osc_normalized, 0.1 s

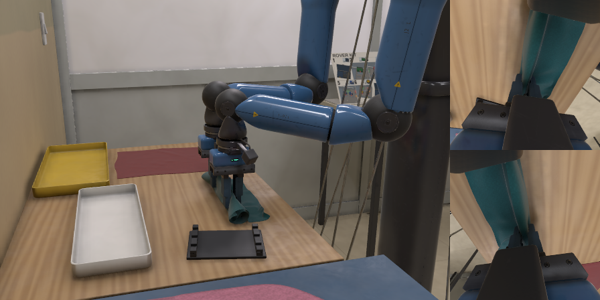R 393 -103 26, 0 0 -100, 100 -1 0, 17. L 395 37 26, 1 0 -100, -100 1 -1, 15. Base. Camera 658 983 434, -24 -93 -28, -97 26 -1

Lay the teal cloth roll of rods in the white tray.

[0.015, 0.001, 0.056, 0.000, 0.000, 0.000, 0.75, 0.015, 0.001, 0.055, 0.000, 0.000, 0.000, 0.78, 0.000, 0.000, 0.000]
